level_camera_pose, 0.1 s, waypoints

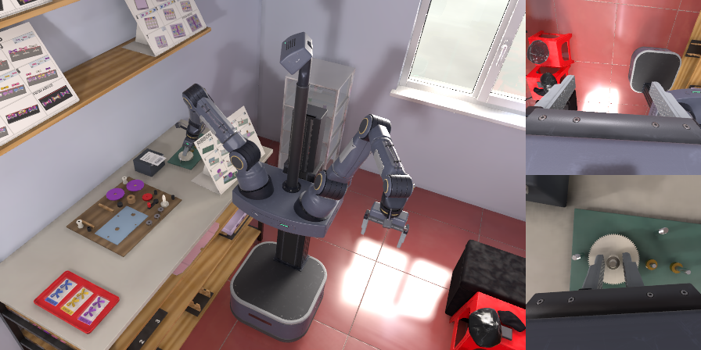R -363 1390 1842, -34 94 6, 19 0 98, 26. L 435 1033 939, 0 100 0, -89 0 45, 110. Base. Camera 1441, 3 64 77, 100 -4 0
R409847710466594506519500598026 L609758485500600500411500545110 B500500500

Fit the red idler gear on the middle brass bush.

R409835708466594507519500598026 B501500500
